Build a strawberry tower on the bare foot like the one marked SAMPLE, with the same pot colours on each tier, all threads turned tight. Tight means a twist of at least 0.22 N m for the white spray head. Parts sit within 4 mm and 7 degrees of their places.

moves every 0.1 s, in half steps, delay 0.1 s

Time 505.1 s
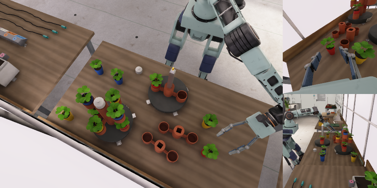C566 R583711283422550462456500590075e581630358

hold
R482512491
R462526482
R443538474
R439540469500498500489
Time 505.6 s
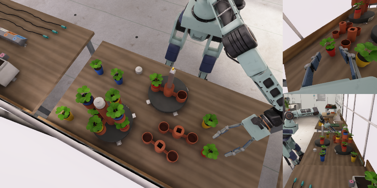C566 R578714281422550462456500590075e579631358

R445536474
R458526480
R479514488
hold
hold
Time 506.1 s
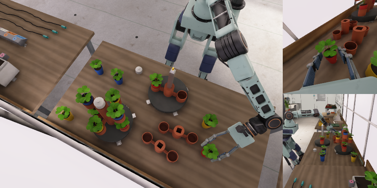C566 R567722275422550461455500589064e575637358

R500500500500500500482
R500500500
hold
hold
hold
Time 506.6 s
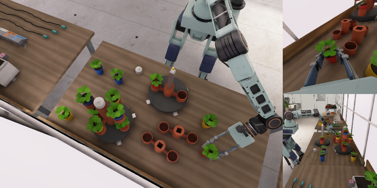C566 R567722276422550461455500589048e575637358

hold
R500494500
R500470500e487484501
R498442503
R491422521500506500500
R484416542500512500500
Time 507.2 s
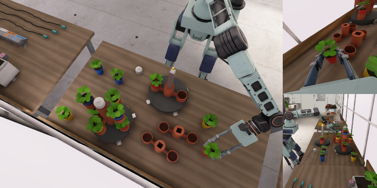C566 R567713276422550461456500590048e572632358

R479418558500512500500
R472426568500514500500
R469440580500514500500
R467454586502514501500
R466466592502514501500
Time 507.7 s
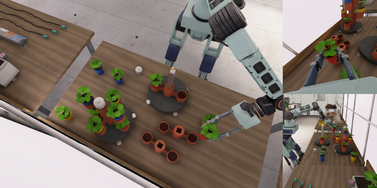C566 R561694294419550470465501594048e563613363

R465476594502516501500e477446528
R462486597502516501500e481448528
R463492600500516500500e475460527
R461500599500516500500e474468526
R462506597502514501500e492460526
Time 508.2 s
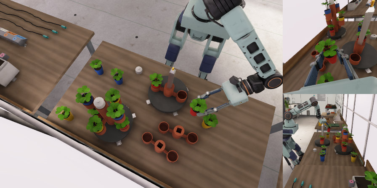C566 R551689320416550480477501597048e555598371

R463512600502514501500e496464524
R465518597503516499500
R473532571503514499500
R485538541
R494528520500504500500
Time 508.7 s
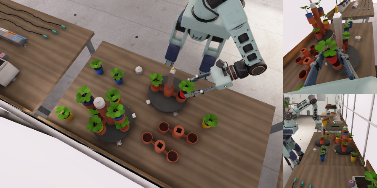C566 R543694343414550489487500599048e552592376

hold
hold
hold
R500502500
hold
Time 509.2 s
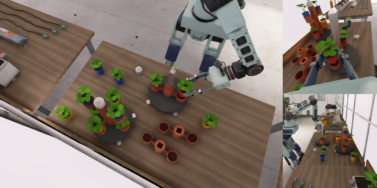C566 R543696345414550490488500599048e551594375

hold
hold
R499518502
R501538503
R502548501
R502546501
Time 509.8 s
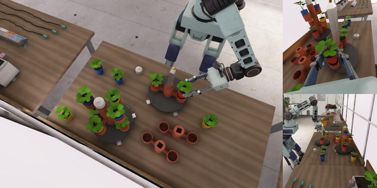C566 R543700345414550490489500599048e552597373

R500542500e496538481
R500540500
R500526500
hold
hold
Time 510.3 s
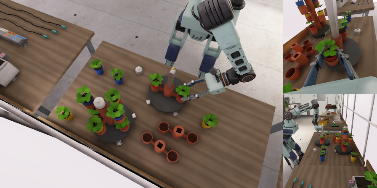C566 R543710345414549490489500599048e552606368

R502504501501500498516
hold
R500500500
hold
hold
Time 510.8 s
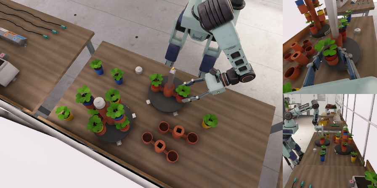C566 R543711345414550490488500599064e552606368

hold
R525484502
R552468505
R568458502501492496500
R569456493500484493516
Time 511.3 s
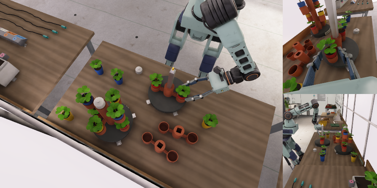C566 R548707345414550490488500599064e555604368

R558460471502476489500e510464518
R546464449503470488500e492464523
R527470437506468487500
R517476430506466487500
R502482425506466487500
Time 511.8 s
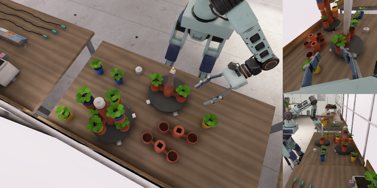C566 R562697336424559473466500594080e557594374

R487490425506466487500
R469500431506466487500e437482538
R454510443508466488500e428486541
R439518458508466488500e426488547
R434524469508466488500e425490552
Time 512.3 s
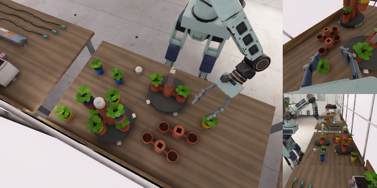C566 R558695318441568457441499581080e543587383

R434528473509466489500e428498551
R437532475511468491500
R449532476510474492500
R465528477506482494500
R483518486502490497500
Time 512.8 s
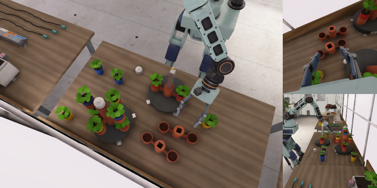C566 R540703309463578449418500558080e526587394

R493508496
hold
hold
hold
hold
hold
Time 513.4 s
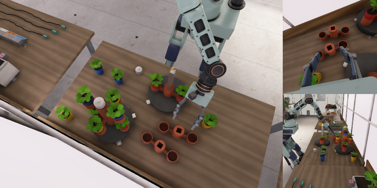C566 R538706308467579448416500554080e524589395

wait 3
R495518489
R490534479
R483550467e486548470
R479552467500500500486e486554470
R481546471e492544476
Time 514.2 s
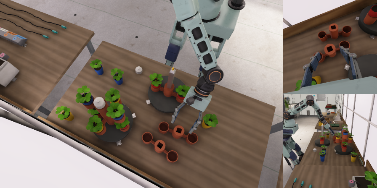C566 R536712304467579449416500554080e523595391

R487534477e496536481
R492516487499500502500e494522491
R497506498e497508498
hold
R500500500500500500477
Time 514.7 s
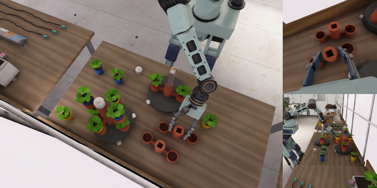C566 R533720299466579449416499554066e521603387

hold
hold
hold
hold
hold
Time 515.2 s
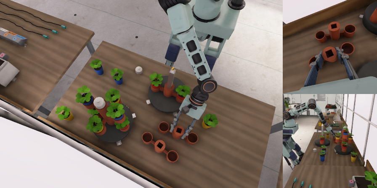C566 R533720299466579449416499554048e521603387

R500494500
R502470501500504500500
R502442504500508500500
R506426513500518500500e522448517
R507420522500530500500e529450514
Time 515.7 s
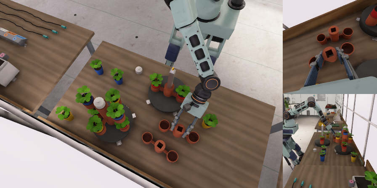C566 R533714299465579449418500557048e523598388

R508422527500538500500e536452511
R512420529500538500500e539456509
R512422529502538501500e537460510
R511422531500538500500e537464510
R512424532500538500500e535466509
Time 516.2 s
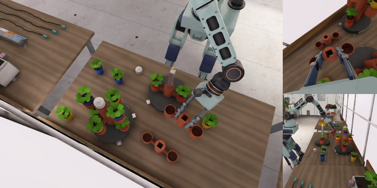C566 R536690307450579465442500582048e532585392

R512422532500538500500e535470509
R512424532500538500500e533474508
R512422532499540502500e532476506
R514422533501538503500
R511424534502538501500
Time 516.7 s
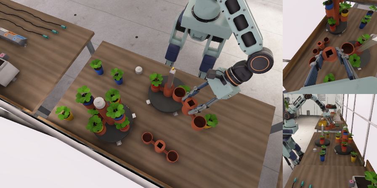C566 R540669316441579484474500597048e541577395

R509424537500538500500
R505426539500538500500
R501428542500538500500
R495432544502538501500
R485436552501538503500
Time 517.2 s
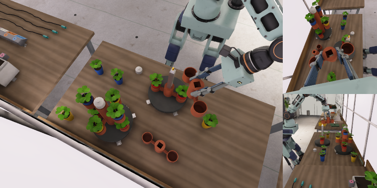C566 R542649326439579506509500600048e547571399

R476444558501538503500
R463462564500538500500
R451480564500538500500
R444494564502538501500
R446502560502536501500e479496522
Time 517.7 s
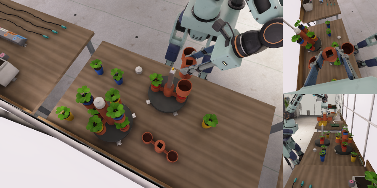C566 R533639343445579526543500590048e548566406

R456512548500530500500
R467516536500522500500
R483512518502512501500
hold
hold
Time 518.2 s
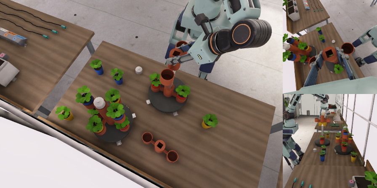C566 R524642353451579538561500579048e544565410

hold
hold
R500520500
R502538501
R502544501
R502538501
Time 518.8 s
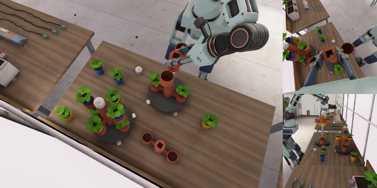C566 R524646353451578538561500579048e543566409

R502536501
R500540500
R500554500
R500568500
R501574498
